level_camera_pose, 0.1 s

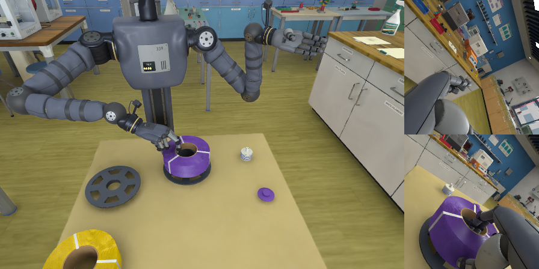R -110 550 623, 39 92 -9, 90 -40 -20, 43, tips 16 16 124, 24 74 125, 7 74 125, -10 43 56, -22 42 51. L 345 219 784, 23 -10 -97, -97 -15 -21, 96, tips 15 12 123, 21 -106 124, 4 -106 125, -13 -107 122, -28 -104 102. Base. Camera 621, 0 61 79, 100 -1 0
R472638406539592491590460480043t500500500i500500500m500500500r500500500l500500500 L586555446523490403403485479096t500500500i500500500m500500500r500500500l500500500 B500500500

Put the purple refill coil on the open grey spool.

R472638406540591491589459480029t505547481i498478494m498477491r500499500l501499501
